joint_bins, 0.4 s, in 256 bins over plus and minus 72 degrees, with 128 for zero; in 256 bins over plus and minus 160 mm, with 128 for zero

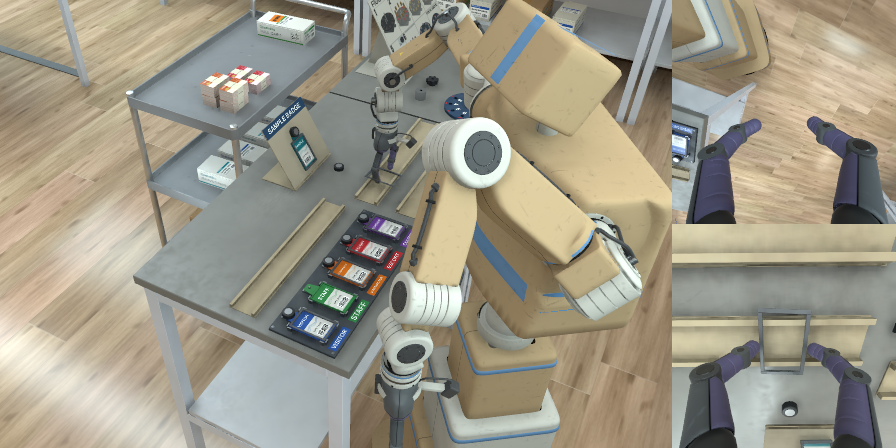R joints 82 98 -120 98 -52 -4 38, 164 -592 31, 0 0 -100, 63 78 0, 56, tips 0 -37 146, 0 36 147. L joints 139 -17 146 126 36 19 73, 324 332 226, 0 0 -100, 22 98 0, 53, tips 0 35 146, 0 -35 147. Torso joints 619. Base. Camera 492 925 1204, -9 -74 -66, -99 13 0

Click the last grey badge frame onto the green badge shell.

128 128 128 127 128 129 127 52 128 141 126 128 111 125 128 128 128 128 128 128 128 108 128 128 128 128 128 128 128 128 128 128
